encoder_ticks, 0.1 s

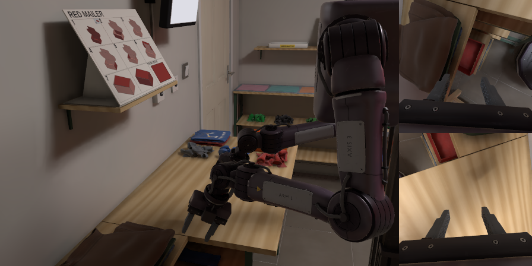R joints -17 13 -22 106 13 -63 -61, 425 -152 917, 42 0 -91, 87 -27 41, 60. L joints -10 21 -32 105 8 -65 -45, 428 128 916, 42 0 -91, -88 -25 -41, 59. Torso joints 936. Base. Camera 131 974 1512, 30 -90 -32, -95 -31 -2
1859,2194,1793,3259,2197,1332,1353,60,1935,2284,1681,3243,2140,1311,1535,59,936,0,0,2048

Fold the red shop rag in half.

1860,2195,1791,3259,2198,1332,1353,60,1934,2284,1683,3243,2139,1311,1535,59,936,-6,-52,2047
